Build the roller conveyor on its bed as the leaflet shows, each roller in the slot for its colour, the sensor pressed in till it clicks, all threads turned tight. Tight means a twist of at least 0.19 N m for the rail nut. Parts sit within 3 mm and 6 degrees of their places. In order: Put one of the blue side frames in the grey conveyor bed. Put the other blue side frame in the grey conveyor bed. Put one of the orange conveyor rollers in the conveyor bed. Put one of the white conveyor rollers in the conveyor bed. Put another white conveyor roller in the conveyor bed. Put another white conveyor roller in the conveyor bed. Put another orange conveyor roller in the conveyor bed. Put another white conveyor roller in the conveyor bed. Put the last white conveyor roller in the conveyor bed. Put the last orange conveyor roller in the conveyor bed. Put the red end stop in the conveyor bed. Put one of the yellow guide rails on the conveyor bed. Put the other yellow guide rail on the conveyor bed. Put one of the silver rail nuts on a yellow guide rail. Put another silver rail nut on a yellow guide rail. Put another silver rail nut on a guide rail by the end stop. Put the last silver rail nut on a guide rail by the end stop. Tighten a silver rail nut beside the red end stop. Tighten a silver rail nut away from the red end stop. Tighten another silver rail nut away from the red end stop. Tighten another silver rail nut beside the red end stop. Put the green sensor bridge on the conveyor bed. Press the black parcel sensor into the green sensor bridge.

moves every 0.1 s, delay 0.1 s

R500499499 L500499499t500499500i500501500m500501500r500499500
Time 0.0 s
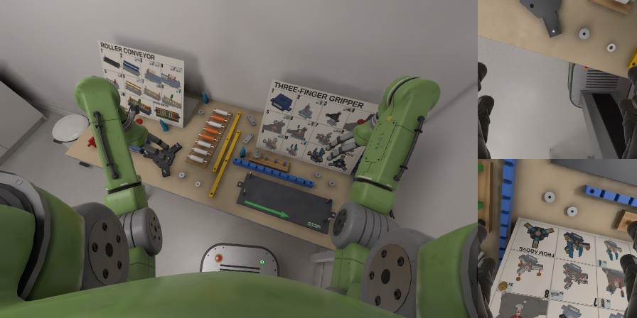C562 R592647329500600500400500507126t518426647i518574647m482574647r482426647e562609263 L424647328500600500600500493126t518574647i518426647m482426647r482574647e448611260

R501499502500500499500t500506500i500494500m500494500r500506500 L504499501500502500500t500494500i500506500m500506500r500494500
R503499508500500498500t500512500i500489500m500489500r500511500 L512499504500505500500t500489500i500512500m500512500r500488500
R506510516500500496500t500511500i500489500m500489500r500511500 L524504509500509500500t500489500i500511500m500511500r500489500
R509525525500500493500t500509499i500490499m500490499r500510499 L536512515500514500500t500491500i500511500m500511500r500489500
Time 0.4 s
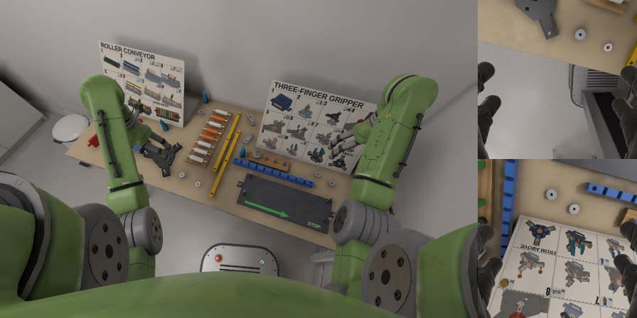C562 R593647332502600500400502507113t518436647i518565647m482565647r482435647e563609264 L428647330500600500599500488113t518565647i518436647m482436647r482564647e448610260

R510533527500500492500t500506500i500489500m500489500r500511500 L545519516500520500500t500494500i500511500m500511500r500489500
R509530524500500493500t500505500i500489500m500489500r500511500 L549521514500523500500t500495500i500511500m500511500r500489500
R506519515501500495500t500505500i500488500m500488500r500512500 L547519508501524499500t500495500i500511500m500511500r500489500
R502507505t500507500i500489500m500489500r500511500 L540514500501524499500t500493500i500511500m500511500r500489500
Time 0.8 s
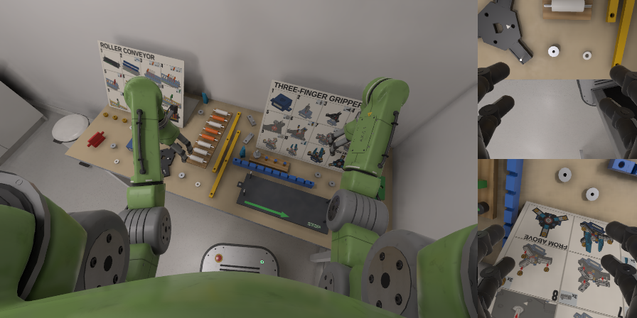C562 R597660342511599498401511507091t518444647i518551647m482551647r482449647e564616272 L446655336499600499592501461091t518556647i518449647m482449647r482551647e451615262

Rt500508500i500489500m500489500r500511500 L532507489501525499500t500492500i500511500m500511500r500489500e506505492
Rt500508500i500488500m500488500r500512500 L526502480500525499500t500491500i500511500m500511500r500489500e504501485
Rt500509500i500488500m500488500r500512500 L519498469500526499500t500491500i500512500m500512500r500488500
Rt500509500i500488500m500488500r500512500 L513497458500528499500t500491500i500512500m500512500r500488500
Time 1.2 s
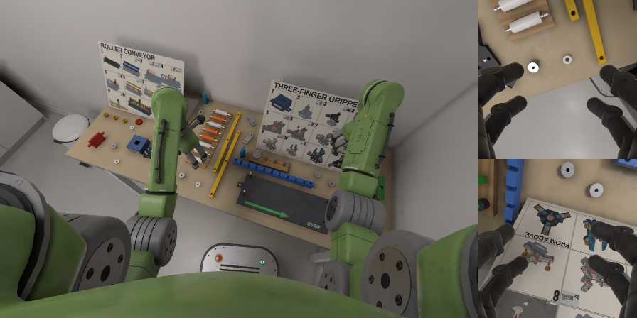C562 R598661343513599499401513507067t518454647i518537647m482537647r482463647e564618273 L459658331499600500572501431067t518546647i518462647m482462647r482538647e454618259

Rt500509500i500488500m500488500r500512500 L507498449500528499500t500492500i500511500m500511500r500489500
Rt500511500i500488500m500488500r500512500 L502500443499527499500t500489500i500506500m500506500r500494500
Rt500512500i500494500m500494500r500506500e500499501 L498505440498526500500t500488500i500504500m500504500r500496500e491506447
Rt500512500i500495500m500495500r500505500 L496509440499524500500t500498499i500503499m500503499r500497499
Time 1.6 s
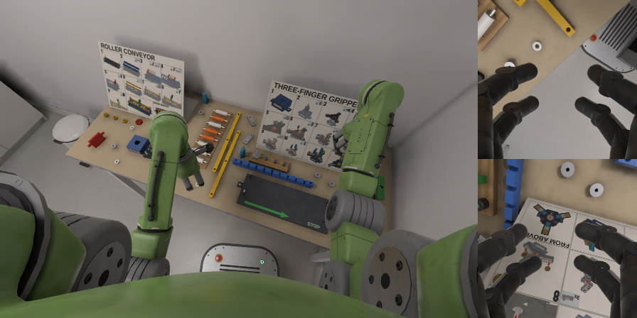C562 R597661343513599499401513507040t518467647i518523647m482523647r482477647e564618273 L462658310500600501539501408043t518533647i518474647m482474647r482526647e452619240

Rt500506500 L494513442499522500500t500493498i500514496m500514496r500486496
R500499500t500507498i500486496m500486496r500514496 L493514445498521500500t500496500i500501500m500501500r500499500
Rt500503500i500499500m500499500r500501500 L494514453498517500500i500497501m500497501r500503501
Rt500505499i500496498m500496498r500504498 L495512464499512500500t500498500i500499500m500499500r500501500
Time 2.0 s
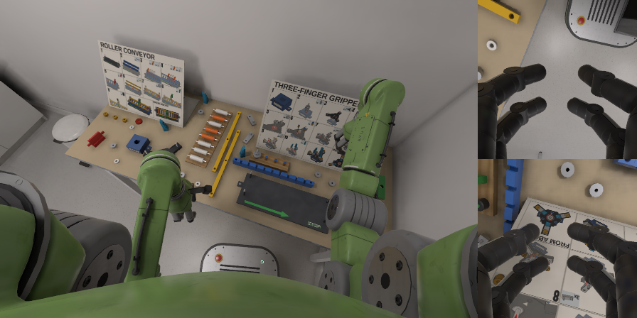C562 R598660343513599499401513507021t518478646i518514645m482514645r482486645e564616273 L460662287500600501508501400030t518526646i518480646m482480646r482520646e447622217

Rt500511497i500488495m500488495r500512495 L497508478499507500500t500499500i500497500m500497500r500503500
Rt500501500i500504501m500504501r500496501 L498503490t500499500
L499501497i500497501m500497501r500503501
L500500499499500500500
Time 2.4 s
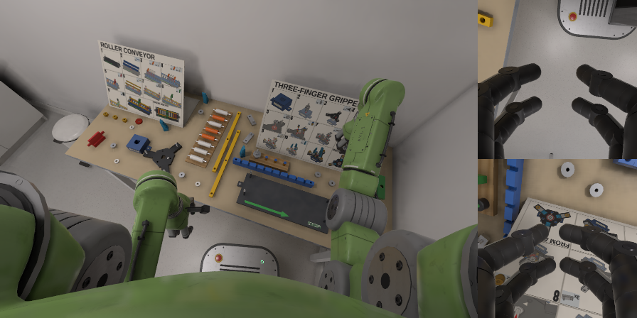C562 R598660343513599499401513507013t518483645i518513645m482513645r482487645e564616273 L459664280500600501499501400032t518525646i518476646m482476646r482524646e445622207

L500500500
Le500508502
hold
hold
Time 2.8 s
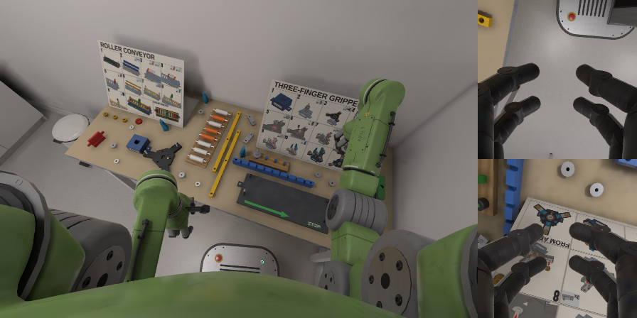C562 R598660343513599499401513507023t518480646i518519646m482519646r482481646e564616273 L459664280500600500499500400033t518525646i518475647m482475647r482525647e445622207

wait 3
R499499498 L499500498
hold
hold
R500499499 L500500499
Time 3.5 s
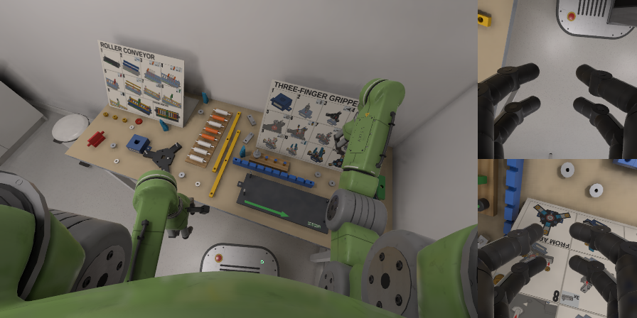C562 R597660343513599499401513507023t518480646i518519646m482519646r482481646e564616273 L459664279500600500499500400033t518525646i518475647m482475647r482525647e445623207

B500501494
B501505480
B501510462
B502514447
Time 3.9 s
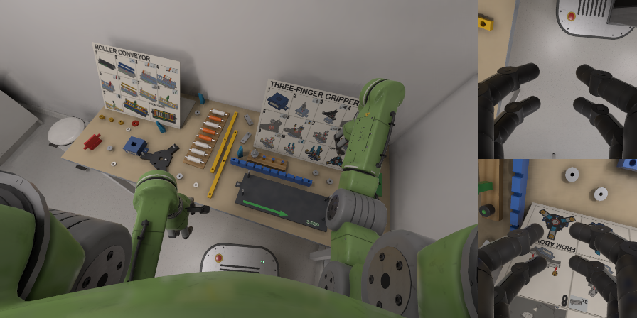C562 R597660343513599499401513507023t518480646i518519646m482519646r482481646e563616274 L459664279500600500499500400033t518525646i518475647m482475647r482525647e445623206

B502516439
B503516438
B502515445
B502511459
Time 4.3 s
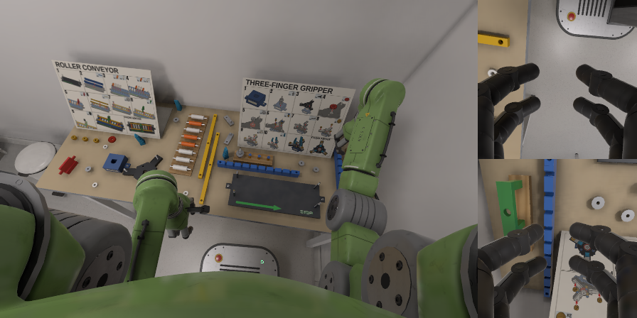C562 R598660343513599499401513507023t518480646i518519646m482519646r482481646e564616274 L460665279500600500499500400033t518525646i518475647m482475647r482525647e447623206

B501506477
hold
hold
hold
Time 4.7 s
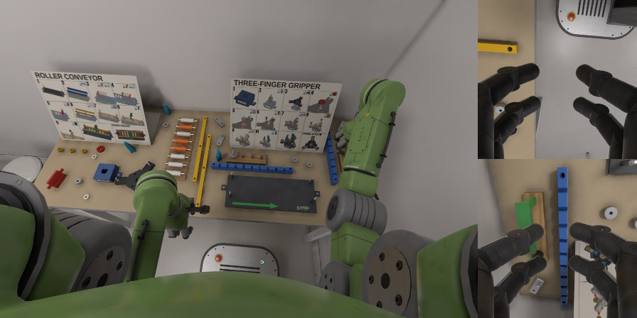C562 R598660343513599499401513507023t518480646i518519646m482519646r482481646e564616273 L460665279500600500499500400033t518525646i518475647m482475647r482525647e446623207

hold
hold
R499501500
R500511506500500499500
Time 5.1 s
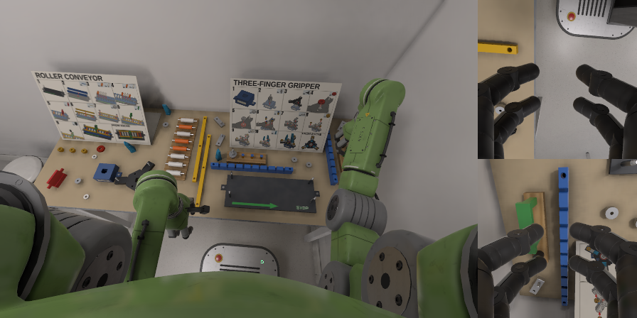C562 R598660343513599499401513507023t518480646i518519646m482519646r482481646e564616273 L459665279500600500499500400033t518525646i518475647m482475647r482525647e445623207

R502524512500500498500
R504539518500500496500
R505549522500500495500
R503546517
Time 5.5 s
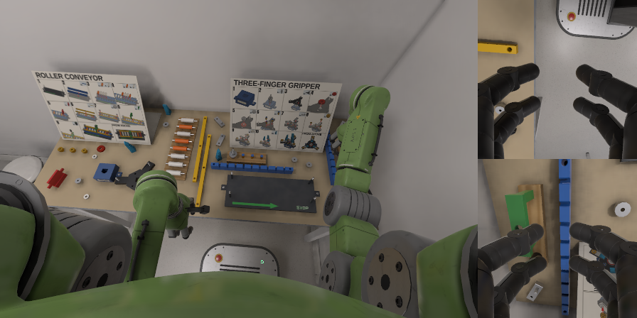C562 R599672349516599498402516507023t518480646i518519646m482519646r482481646e564620277 L459665279500600500499500400033t518525646i518475647m482475647r482525647e445623207

R500535510501500498500
R499519503
R499506499
R500500498
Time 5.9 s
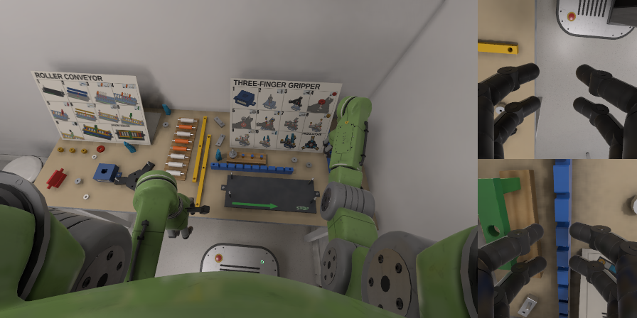C562 R599685353519598498402519507023t518480646i518519646m482519646r482481646e564624280 L459665279500600500499500400033t518525646i518475647m482475647r482525647e445622206

hold
R500501499
R500511497
R500521495501499500500
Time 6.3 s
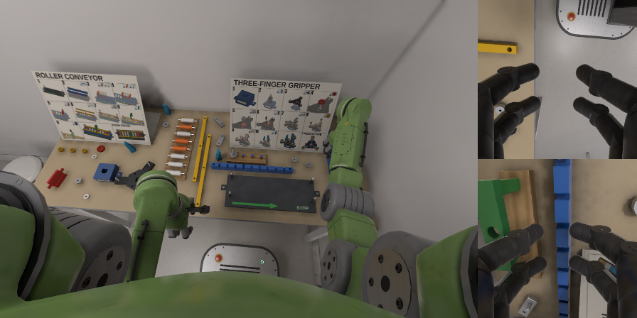C562 R599685353519598499402519507023t518480646i518519646m482519646r482481646e564624280 L459665279500600500499500400033t518525646i518475647m482475647r482525647e445623207

R500526496
R500523498
R500513499
hold
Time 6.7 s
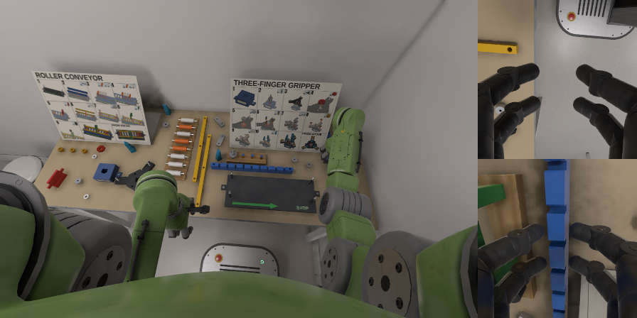C562 R600696351519598499402519506023t518480646i518519646m482519646r482481646e564627279 L459665279500600500499500400033t518525646i518475647m482475647r482525647e445623207

hold
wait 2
Rt500502500i500497500m500497500r500503500
Rt500507500i500495500m500495500r500505500
Rt500509500
